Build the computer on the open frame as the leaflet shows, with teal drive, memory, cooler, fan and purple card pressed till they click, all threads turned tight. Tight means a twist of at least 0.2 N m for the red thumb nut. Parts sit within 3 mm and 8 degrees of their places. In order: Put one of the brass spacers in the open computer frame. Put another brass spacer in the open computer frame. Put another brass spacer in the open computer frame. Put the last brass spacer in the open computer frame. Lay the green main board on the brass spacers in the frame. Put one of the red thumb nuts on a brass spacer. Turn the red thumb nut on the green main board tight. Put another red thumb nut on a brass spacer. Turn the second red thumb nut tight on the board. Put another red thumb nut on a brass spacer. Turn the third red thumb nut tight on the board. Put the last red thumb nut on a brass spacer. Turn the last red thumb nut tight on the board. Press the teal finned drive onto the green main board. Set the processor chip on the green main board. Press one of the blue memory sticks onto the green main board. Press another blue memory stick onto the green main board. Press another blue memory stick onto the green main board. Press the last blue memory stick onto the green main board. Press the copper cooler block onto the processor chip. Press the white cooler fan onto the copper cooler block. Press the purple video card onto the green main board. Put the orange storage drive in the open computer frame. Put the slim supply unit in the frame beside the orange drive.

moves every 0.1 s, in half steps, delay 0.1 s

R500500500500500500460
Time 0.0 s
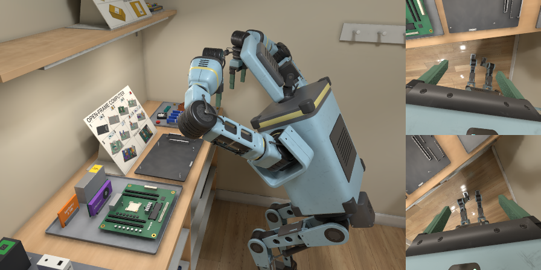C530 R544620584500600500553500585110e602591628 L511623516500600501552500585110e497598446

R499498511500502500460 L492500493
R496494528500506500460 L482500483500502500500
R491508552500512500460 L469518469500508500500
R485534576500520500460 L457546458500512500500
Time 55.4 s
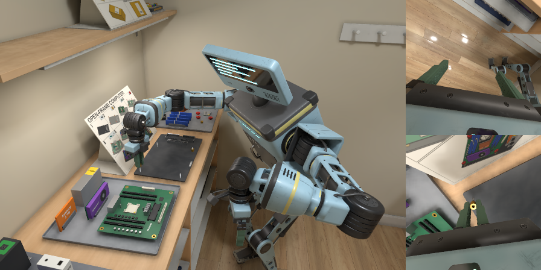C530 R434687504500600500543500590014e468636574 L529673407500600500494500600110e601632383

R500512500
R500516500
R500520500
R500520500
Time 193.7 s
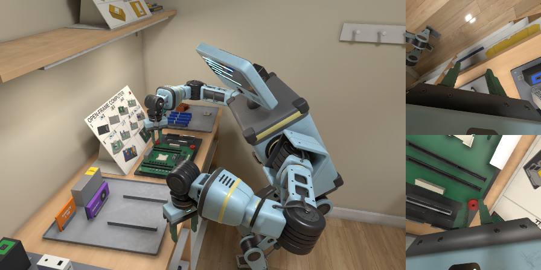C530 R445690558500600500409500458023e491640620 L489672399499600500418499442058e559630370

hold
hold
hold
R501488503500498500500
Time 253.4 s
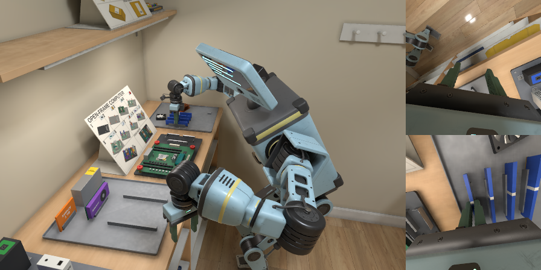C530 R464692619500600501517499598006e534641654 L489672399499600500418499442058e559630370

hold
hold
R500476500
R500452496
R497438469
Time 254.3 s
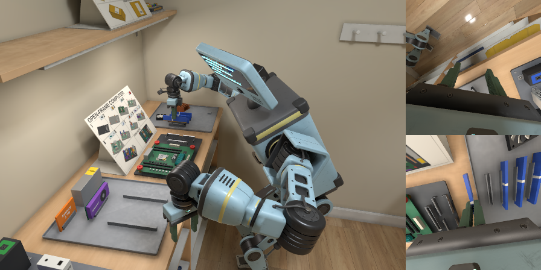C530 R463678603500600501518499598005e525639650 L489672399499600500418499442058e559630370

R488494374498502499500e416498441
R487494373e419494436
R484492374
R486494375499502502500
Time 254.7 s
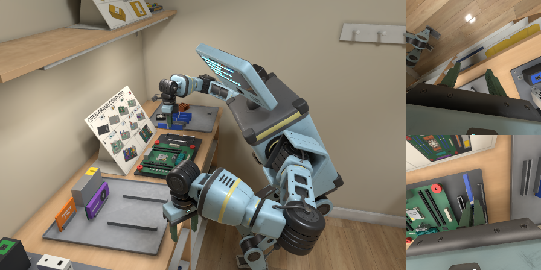C530 R459676576500600501518499598005e507638638 L488671399499600500418499442058e559631370

R488496374
R486494375
R486492375500502500500
R486492375e451484396
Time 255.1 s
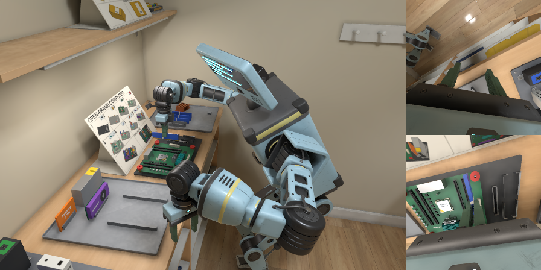C530 R456675548500600501520499598005e491637619 L489672399499600500418499442058e559630370

R487494373
R487496373
R488502379
R490520396499502502500
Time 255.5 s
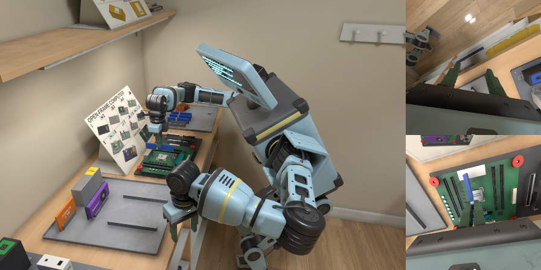C530 R453674518501600501520499598005e479634589 L489672399499600500418499442058e559630370

R491536419
R494542458
R498538487
R499524502
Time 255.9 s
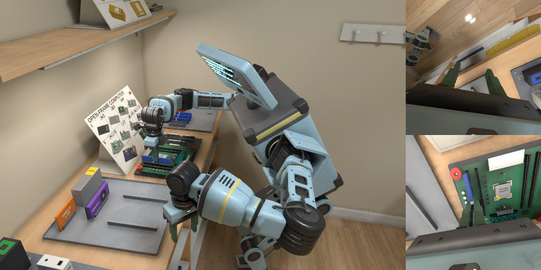C530 R452681507500600501521499598005e478636579 L489672399499600500418499442058e559630370

hold
hold
hold
R500500500
R498502499498500499500
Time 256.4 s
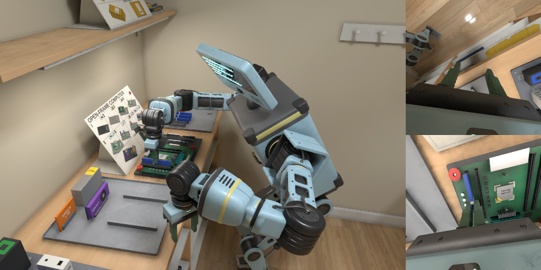C530 R452683507500600501521499598005e478638579 L489672399499600500418499442058e559630370

R498506499
R500506500
R500506500
R500508500
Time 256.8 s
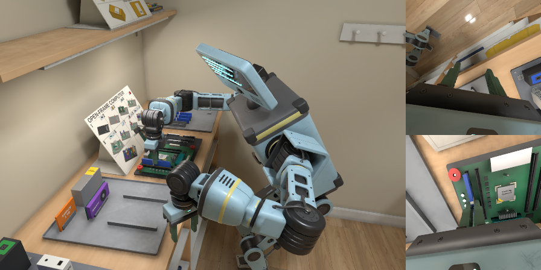C530 R452685507500600500521500598005e478639579 L489672399499600500418499442058e559630370

R500516500
R500522500
R500526500
R500536500
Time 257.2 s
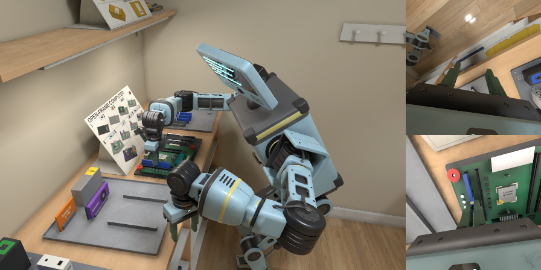C530 R452686507500600500521500598005e478640579 L489671399499600500418499442058e559630370

R500538500
hold
hold
R500522500
R500510500
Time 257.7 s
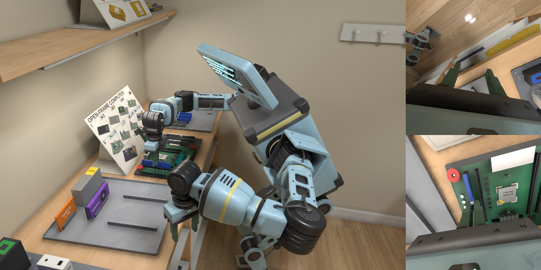C530 R452686507499600500521501598005e478640579 L489671399499600500418499442058e559630370

R500502500
R500498500
R500496500
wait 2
R500496500500500500510
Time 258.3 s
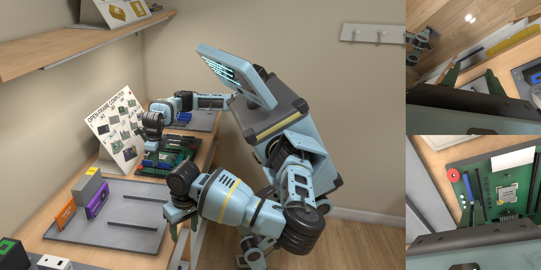C530 R452686507500600500521500598005e478640580 L489671399499600500418499442058e559630370

R500496500500500500508
hold
hold
R500488500
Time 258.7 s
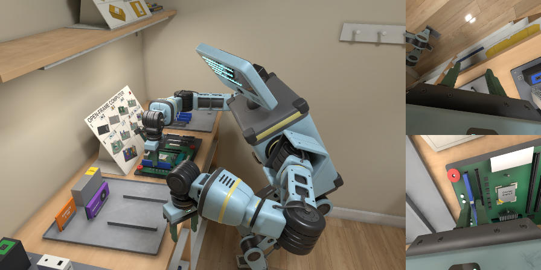C530 R452686507500600500521500598013e478639580 L489671399499600500418499442058e559630370

R501464503
R505454528
R510460572
R512476608
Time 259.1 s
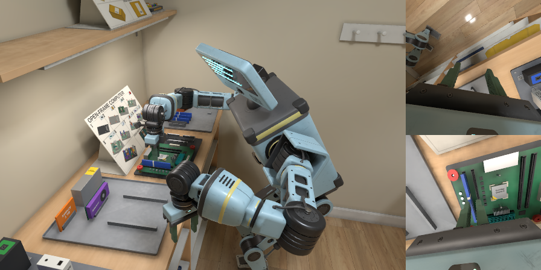C530 R452678511500600500521500598013e478636581 L489672399499600500418499442058e559630370

R513492624
R515504628501498498511e535504621
R515506628
R514504630
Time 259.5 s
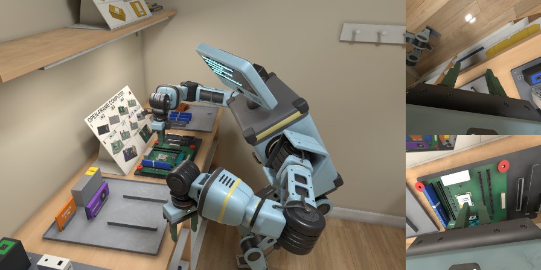C530 R455677537500600500520500598024e484636605 L489671399499600500418499442058e559630370

R516506631501498498500
R515504628
R515506628
R515506628
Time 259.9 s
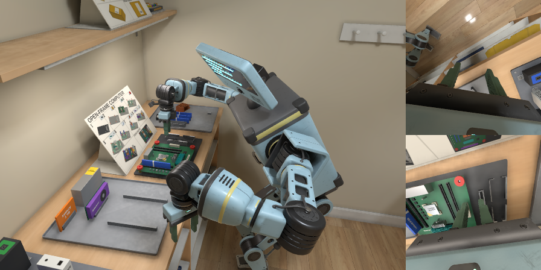C530 R459678565500600500519500598024e497638628 L489672399499600500418499442058e559630370

R515504628500498500500
R513504627e585498569
R513504627e586492560
R513504627
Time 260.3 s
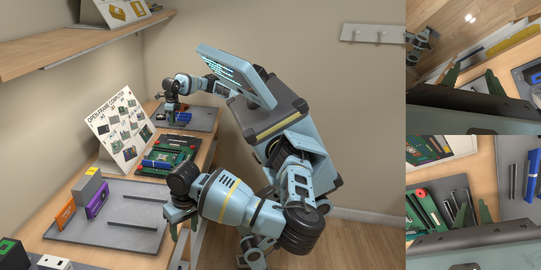C530 R462679593500600499519501598024e515639645 L489672399499600500418499442058e559631370

R512504629503498499500
R514510622
R512520608
R508528580500500500500
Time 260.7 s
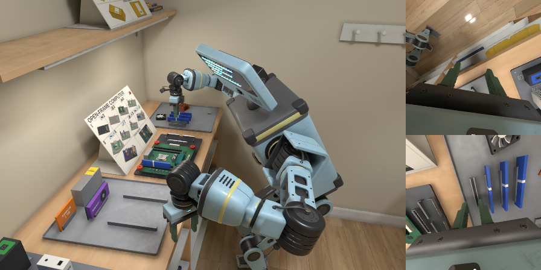C530 R465680620500600500518500598024e532639653 L489671399499600500418499442058e559631370

R502530545
R499524518
R500512504
hold
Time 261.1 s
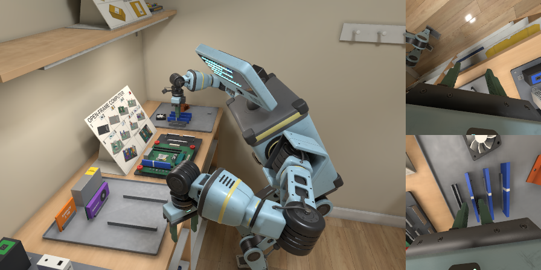C530 R466686629500600500517500598024e538640656 L489672399499600500418499442058e559631370

hold
hold
R498510499
R499520497
R500524500
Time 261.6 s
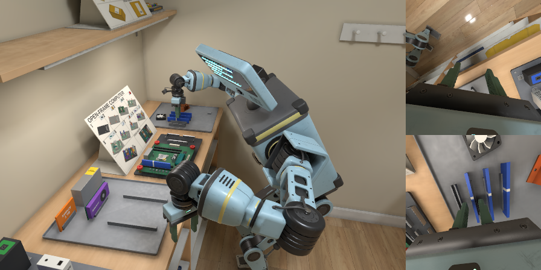C530 R466687629500600500518500598024e538640656 L489672399499600500418499442058e559631370

R500522500
R500516500
R500510500
hold
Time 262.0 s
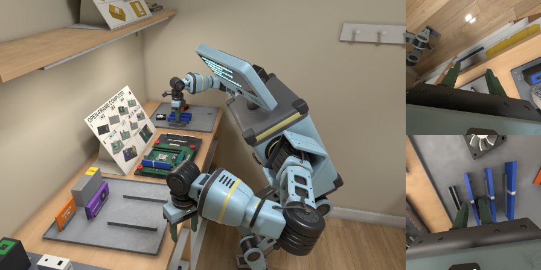C530 R466691629500600500518500598024e539640656 L489672399499600500418499442058e559631370

hold
R500500500500500500476
hold
hold
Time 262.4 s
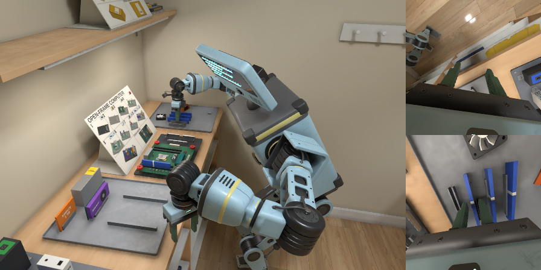C530 R466692629500600500518500598012e539641656 L489672399499600500418499442058e559631370

hold
hold
hold
R500474500
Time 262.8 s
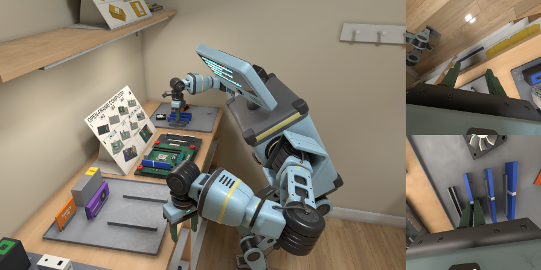C530 R466692629500600500518500598005e539641656 L489672399499600500418499442058e559631370

R499450493
R495440460
R493446423
R489464393e438490476
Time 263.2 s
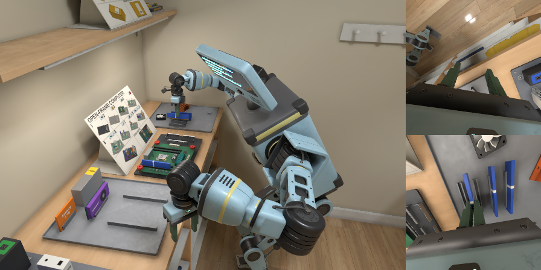C530 R465682623500600500518500598005e536640655 L489671399499600500418499442058e559631370

R486482378
R485490372500502500500
R486494370
R488494371e417496444
